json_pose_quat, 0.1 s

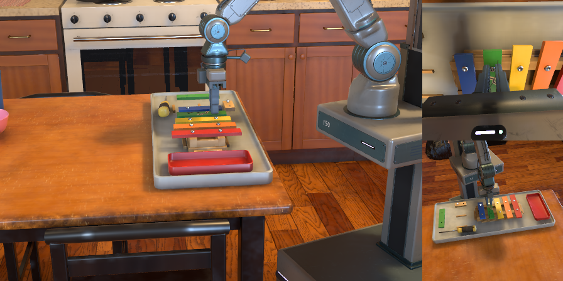R 533 -100 80, 0 0 -100, 25 97 0, 10. Camera 1243 1421 630, -39 -85 -36, -91 42 -1
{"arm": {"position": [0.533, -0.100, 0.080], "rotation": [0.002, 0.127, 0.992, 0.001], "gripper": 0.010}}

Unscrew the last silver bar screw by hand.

{"arm": {"position": [0.532, -0.100, 0.081], "rotation": [0.002, -0.143, 0.990, 0.001], "gripper": 0.000}}
